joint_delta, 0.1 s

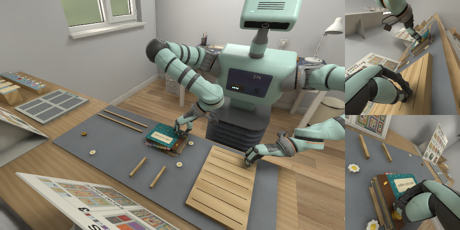R joints 117 53 -101 121 -143 122 -70, 477 -167 872, 1 0 -100, 48 -88 1, 0, tips 24 44 98, 19 47 104, 5 50 103. L joints -66 143 61 121 140 15 -51, 482 96 857, 24 -34 -91, -51 76 -41, 0, tips 12 -44 103, 21 -40 102, 3 -40 104. Torso joints 150. Base. Camera 957 35 1345, -72 -38 -58, -48 88 2

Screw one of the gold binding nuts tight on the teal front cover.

R498497500503501502505524t491476507i501512502m501510502 L496502501498499499501500t496507502i500499500m500498501 B500500500
